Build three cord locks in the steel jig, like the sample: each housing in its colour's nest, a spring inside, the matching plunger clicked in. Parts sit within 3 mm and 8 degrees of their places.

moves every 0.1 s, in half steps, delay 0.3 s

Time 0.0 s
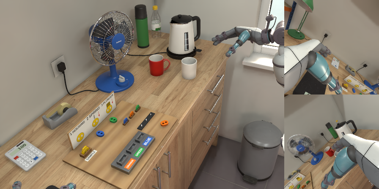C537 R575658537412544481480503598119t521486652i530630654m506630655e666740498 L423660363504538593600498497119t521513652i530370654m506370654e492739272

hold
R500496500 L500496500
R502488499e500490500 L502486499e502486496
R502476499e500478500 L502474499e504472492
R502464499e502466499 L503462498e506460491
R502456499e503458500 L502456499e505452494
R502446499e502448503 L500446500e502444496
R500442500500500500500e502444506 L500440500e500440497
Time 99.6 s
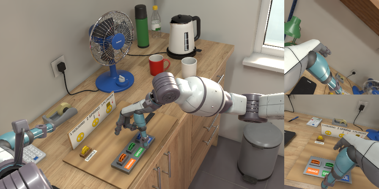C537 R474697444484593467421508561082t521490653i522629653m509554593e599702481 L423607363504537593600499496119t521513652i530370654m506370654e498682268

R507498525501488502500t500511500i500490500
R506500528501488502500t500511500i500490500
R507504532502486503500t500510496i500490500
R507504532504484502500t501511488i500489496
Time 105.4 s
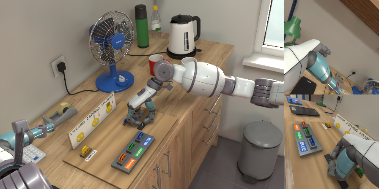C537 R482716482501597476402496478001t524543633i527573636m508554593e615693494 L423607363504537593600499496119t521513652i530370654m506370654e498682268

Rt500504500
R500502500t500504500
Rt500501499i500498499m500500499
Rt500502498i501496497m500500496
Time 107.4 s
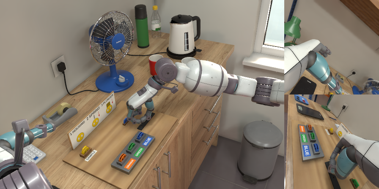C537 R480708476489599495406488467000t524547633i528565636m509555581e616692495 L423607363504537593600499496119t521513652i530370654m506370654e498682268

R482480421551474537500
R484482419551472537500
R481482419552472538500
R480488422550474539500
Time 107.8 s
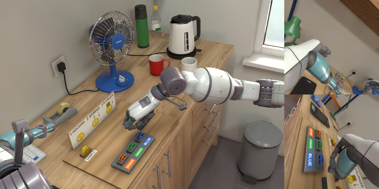C537 R475702462464590524418482446000t524547633i528565636m509555581e617694493 L423607363504537593600499496119t521513652i530370654m506370654e498682268

R482492423549474538500
R481494426547476535500
R482498433544478532500
R483508442539480528500
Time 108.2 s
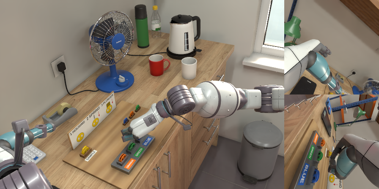C537 R470697445434561545436487424000t524547633i528565636m509555581e617701489 L423607363504537593600499496119t521513652i530370654m506370654e498682268

R488514459530484522500
R493522475519490515500
R497522490510494507500
hold
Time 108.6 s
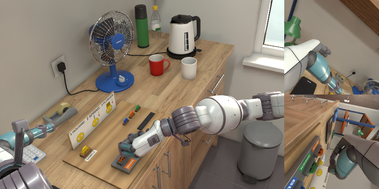C537 R466696433419535548448498414000t524547633i528565636m509555581e616704485 L423607363504537593600499496119t521513652i530370654m506370654e498682268

hold
hold
R502504499498500501500
R503508498497500502500
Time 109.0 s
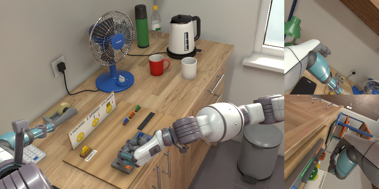C537 R465699430415524547453503412000t524547633i528565636m509555581e617707483 L423607363504537593600499496119t521513652i530370654m506370654e498682268

R503512498495500504500
R503512498495500504500
R503512498494500502500
R503510498
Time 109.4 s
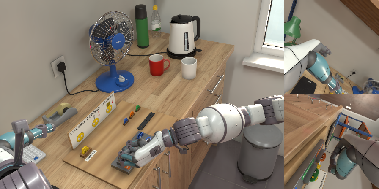C537 R465700429414524546453501412000t524547633i528565636m509555581e619708482 L423607363504537593600499496119t521513652i530370654m506370654e498682268

R502506499498500501500
hold
hold
hold
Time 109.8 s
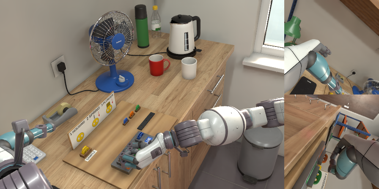C537 R466702429414524545453498412000t524547633i528565636m509555581e620710481 L423607363504537593600499496119t521513652i530370654m506370654e498682268

R498500501
R495500504498500501500
R492500503
R494502502
R497502502
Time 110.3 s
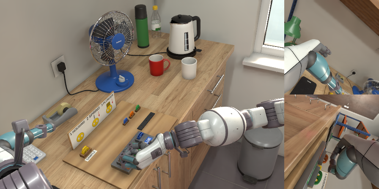C537 R465702429414524545453498412000t524547633i528565636m509555581e620710481 L423607363504537593600499496119t521513652i530370654m506370654e498682268

hold
hold
hold
R500500500499498498500
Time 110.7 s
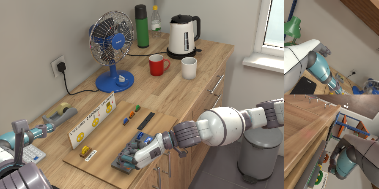C537 R464702430414524545453497412000t524547633i528565636m509555581e620710481 L423607363504537593600499496119t521513652i530370654m506370654e498682268

R500500500500498497500
R498500501
hold
R499502498
R500502500
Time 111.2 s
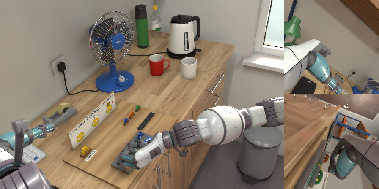C537 R464702430414525544454497411000t524547633i528565636m509555581e620709482 L423607363504537593600499496119t521513652i530370654m506370654e498682268

R500504500
R500504500
R500504500
R500504500
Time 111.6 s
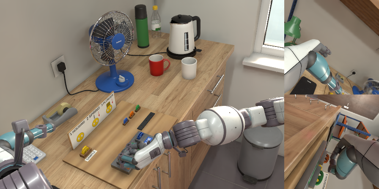C537 R464703430414525544454498411000t524547633i528565636m509555581e620709482 L423607363504537593600499496119t521513652i530370654m506370654e498682268

R500504500
hold
R500504500
R500500500
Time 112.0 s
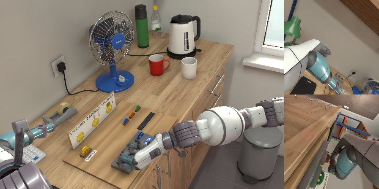C537 R464704430414525544454498411000t524547633i528565636m509555581e620710482 L423607363504537593600499496119t521513652i530370654m506370654e498682268

hold
hold
hold
hold
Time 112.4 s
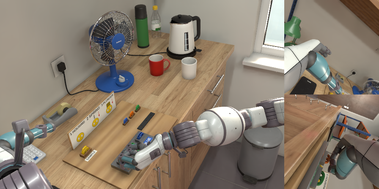C537 R464704429414525544454497411000t524547633i528565636m509555581e620710481 L423607363504537593600499496119t521513652i530370654m506370654e498682268

hold
Rt501503499i501498499
Rt500501500i500499500
Rt500499500i500501500
hold
Rt500498500i500502500
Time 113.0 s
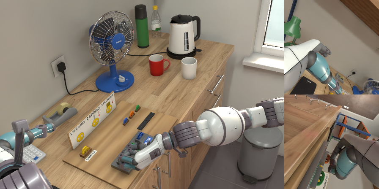C537 R464704429414525544454497411000t524547633i528565636m509555581e620710481 L423607363504537593600499496119t521513652i530370654m506370654e498682268

Rt500498500
Rt500495500i499505500
Rt500494500i498511500m500499505
Ri498510499m500499508
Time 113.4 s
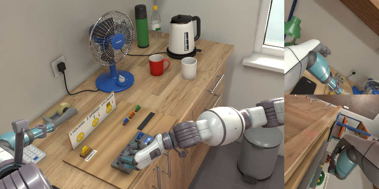C537 R464704429414525544454498411000t524546634i528567636m509555581e620710481 L423607363504537593600499496119t521513652i530370654m506370654e498682268

Rt500499500i499505500m500499509
Ri500500499m500500507
Ri500498500
hold
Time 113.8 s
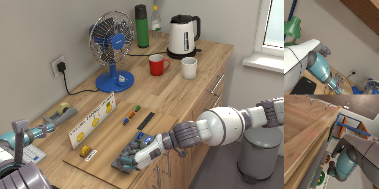C537 R464704430414525544454498411005t524540634i526577635m509554587e620710481 L423607363504537593600499496119t521513652i530370654m506370654e498682268

Rm500500501
R500496500m500500501
R500492500
R500486500
R500482500
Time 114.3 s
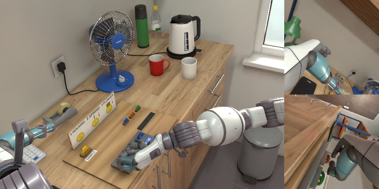C537 R464704430414525544454498411003t524541634i526575635m509554592e620710481 L423607363504537593600499496119t521513652i530370654m506370654e498682268

R500480500
hold
R500496500
hold
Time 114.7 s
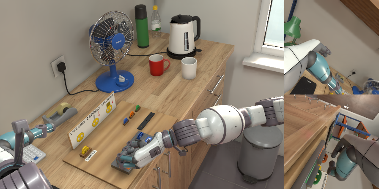C537 R464701429414525544454498411003t524541634i526575635m509554593e619709482 L423607363504537593600499496119t521513652i530370654m506370654e498682268

hold
Rt500499500i500501501
Rt501493508i498509510
Rt501480518i496528519
Rt502461519i496540516
Rt500457511i498541506
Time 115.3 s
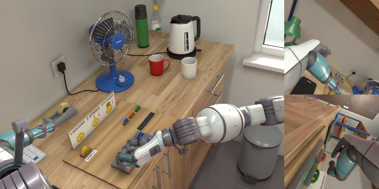C537 R464700430414525544454498411006t524540635i526578639m509554593e619708483 L423607363504537593600499496119t521513652i530370654m506370654e498682268

Rt498465501
Rt496482498i500513498
Rt497492498
hold
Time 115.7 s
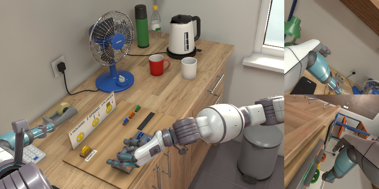C537 R464700430414525544454498411069t525498654i522622654m509554593e619708483 L423607363504537593600499496119t521513652i530370654m506370654e498682268

hold
R498490501497500500500t500507501i500497501
R500480503494504499500t500510502i500494502
R500474510486510498500t500513501i500491502
R502478519478516494500t499511500i499490501
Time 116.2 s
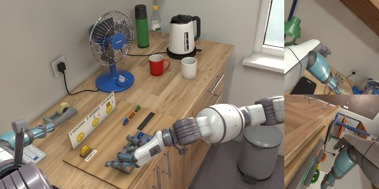C537 R464700429414525544454498411085t522486652i522630653m509554593e619708483 L423607363504537593600499496119t521513652i530370654m506370654e498682268

R500478530470520493500t499511500i499490500
R499478538467524493500t500510500i500490500
R498482544461526492500t500510500i500490500
R499482548458530492500t500511500i500490500
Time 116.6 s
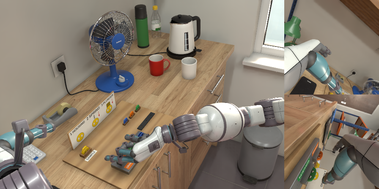C537 R464696431417530547449491415067t522500653i522620655m509554593e618710481 L423607363504537593600499496119t521513652i530370654m506370654e498682268

R500484553456532491500t500510500i500490500
R500484556456532491500t500509500i500490500
R500486556456532491500t500509500i500490500
R500490556456532491500t500509500i501489500
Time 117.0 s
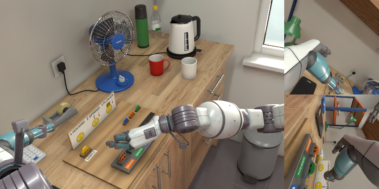C537 R465693440428548550434473430048t521512653i521607655m509554593e616715475 L423607363504537593600499496119t521513652i530370654m506370654e498682268

R501492557454532490500t500509500i501489500
R499494558456532488500t500509500i501489500
R499494558457532490500t500509500i501489500
R499496558457532490500t500510500i500494500
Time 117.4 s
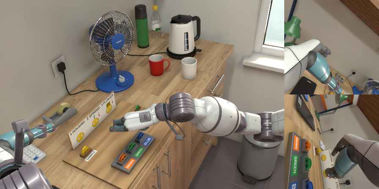C537 R465691451441567546420459457031t521523653i522594655m509554593e612719468 L423607363504537593600499496119t521513652i530370654m506370654e498682268

R501500560456532491500t500504500i501494500
R499500561456532491500t500504500i501495500
R501506560456532488500t500501499i500497499
R501508560456532488500t501506499i501494499m500500498
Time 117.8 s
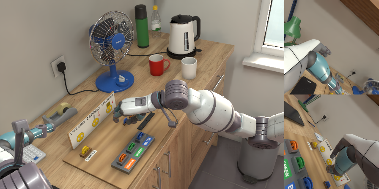C537 R466690462455583533411457489013t521534654i523581655m509554593e606721463 L423607363504537593600499496119t521513652i530370654m506370654e498682268

R499512558457532490500t500503500i500499500m500500501
R501518557457532490500t500502500i500498500m500500499
R501524554457532490500t499499500i499501500m500500501
R501528550457530490500i500501500
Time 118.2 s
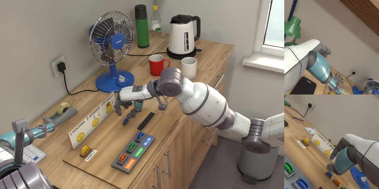C537 R467691474466593513409464521007t522538653i524577654m509554592e598721459 L423607363504537593600499496119t521513652i530370654m506370654e498682268

R502534542460528490500
R502536532464526492500
R501536522470522493500
R500532513475518494500
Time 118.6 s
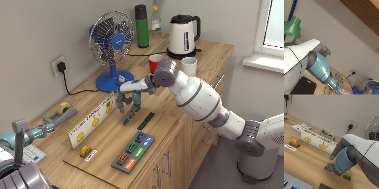C537 R467696484473596489415481549005t521540653i524576655m509554592e592720455 L423607363504537593600499496119t521513652i530370654m506370654e498682268

R499528506484514495500
R500524503490508497500
hold
R500504500
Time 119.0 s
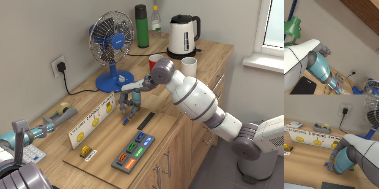C537 R468703488474592471423498564006t521539653i524576655m509554593e589720452 L423607363504537593600499496119t521513652i530370654m506370654e498682268

R500500500
hold
hold
R494504499
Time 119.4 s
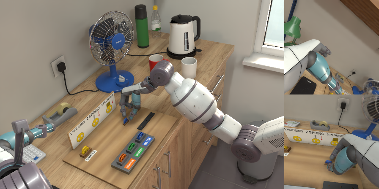C537 R468706488474591468426502567006t521539653i524576655m509554593e588721450 L423607363504537593600499496119t521513652i530370654m506370654e498682268

R489506496499502498500
R486508495
R486506495
R492508499
R497508500
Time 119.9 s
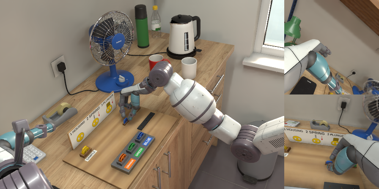C537 R466707488474591468426503567006t521539653i524576655m509554593e588721450 L423607363504537593600499496119t521513652i530370654m506370654e498682268

R502512499
R502510499
R500508500
hold
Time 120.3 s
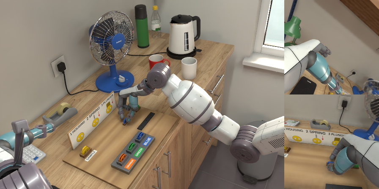C537 R465708488474591468426503567006t521539653i524576655m509554593e587721449 L423607363504537593600499496119t521513652i530370654m506370654e498682268

hold
Rt500501500i500499500
Rt500504500i500496500
hold
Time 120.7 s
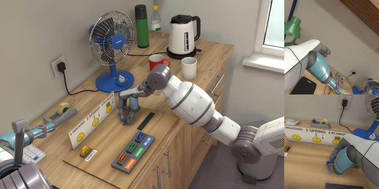C537 R465710487474591468426503567006t521539653i524576655m509554593e588722449 L423607363504537593600499496119t521513652i530370654m506370654e498682268

Rt500504500i500496500
Rt500504500i500496500
Ri500496500
Rt500503500i501495500
Rt500504500i501495500
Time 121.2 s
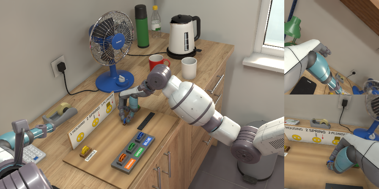C537 R465710487474591468426503567000t521544653i524572655m509554593e588722449 L423607363504537593600499496119t521513652i530370654m506370654e498682268

Rt500499500i500498500
Rt500503499i500497499m500500499
Rt501506498i501494497m500499496
Rt501507498
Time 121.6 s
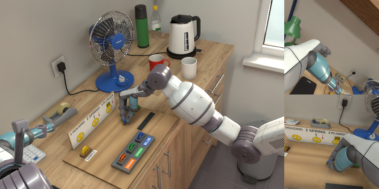C537 R465710487474591468426503567000t521546653i525568656m509554593e588722449 L423607363504537593600499496119t521513652i530370654m506370654e498682268

Rt501508498i501494498m500500496
Rm500500496
Ri501493498m500500496
Rt501506498m500500496
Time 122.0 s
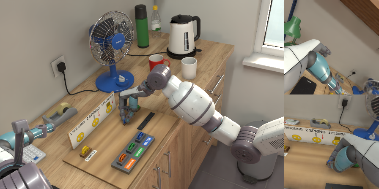C537 R465710487474591468426503567000t521547653i525567654m509553589e588722449 L423607363504537593600499496119t521513652i530370654m506370654e498682268

hold
Rm500500496
R500492500
R502478499501500502500m500500497
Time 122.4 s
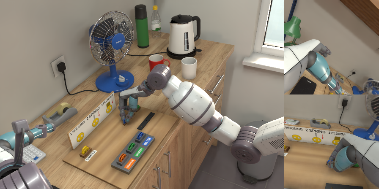C537 R465710487474591468426503567000t522547653i525568655m509554584e588722449 L423607363504537593600499496119t521513652i530370654m506370654e498682268

R507466487504500505500m500501498
R518464468506500508500
R534466446507500512500
R547466426509500516500m500501499
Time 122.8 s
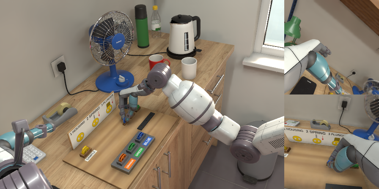C537 R465707487474591469426502567000t522547653i525567655m509554581e587721449 L423607363504537593600499496119t521513652i530370654m506370654e498682268

R555468417512500519500e566544475
R554472413512500519500e578538490
R550482421509498518500e574534488
R545490430507498515500
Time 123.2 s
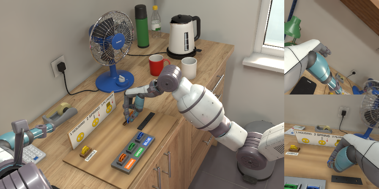C537 R472700476465590474427491567000t522547653i525567655m509555579e593726445 L423608363504537593600498496119t521513652i530370654m506370654e498682268

R534502446506498511500
R520508464503500508500
R511512481
hold
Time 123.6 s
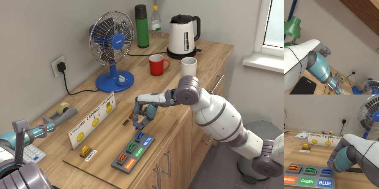C537 R481696461455587481428477566000t522547653i525567655m509556579e607734441 L423607363504537593600499496119t521513652i530370654m506370654e498682268

R500504500500498500500
hold
hold
R500502497
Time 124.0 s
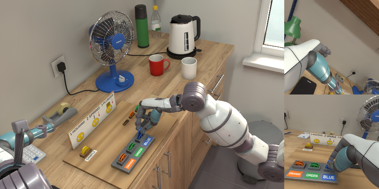C537 R483698457453586481429475566000t522547653i525567655m509556579e611737437 L423607363504537593600499496119t521513652i530370654m506370654e498682268

R500504497
R500508500498500501500
R500508500
R500508500
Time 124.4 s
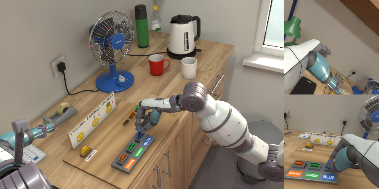C537 R483698457453586481428475565000t522547653i525567655m509556579e612737437 L423607363504537593600499496119t521513652i530370654m506370654e498682268

R500504500
R502504499
R502504499
R503504498
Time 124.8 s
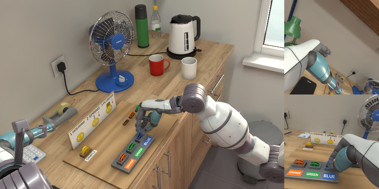C537 R483700457452586481429475565000t522547653i525567655m509556579e613737436 L423607363504537593600499496119t521513652i530370654m506370654e498682268

R502504499500500497500
R497504502492500486500
R489504506485500474500
R483502508479500466500
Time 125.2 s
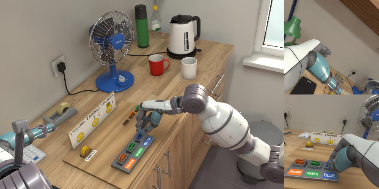C537 R484700457452586481428475565000t521547653i525567655m509556579e613737436 L423607363504537593600499496119t521513652i530370654m506370654e498682268

R485502507482498466500
R491498504487500477500
hold
hold
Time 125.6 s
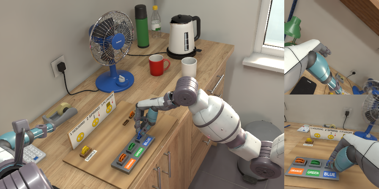C537 R482701457467590471426494567000t521547653i525567655m509556579e604734439 L423607363504537593600499496119t521513652i530370654m506370654e498682268

hold
hold
hold
R500504500
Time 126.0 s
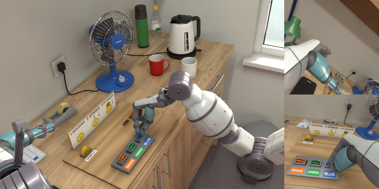C537 R482701458474591468426502567000t521547653i525567655m509556579e598730442 L423607363504537593600499496119t521513652i530370654m506370654e498682269

R501506502500498500500
R501508502
R501508502t501505499i501495499
Rt500502500i500498500
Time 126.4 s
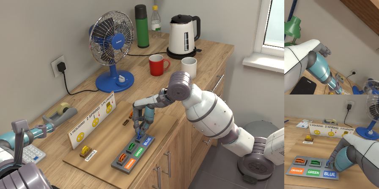C537 R482701458474591468426502567000t521547653i525567655m509556579e598730442 L423607363504537593600499496119t521513652i530370654m506370654e498682268

Rt500499500i500500499
Ri500501500
Rt500499499
Rt500499500i500501500
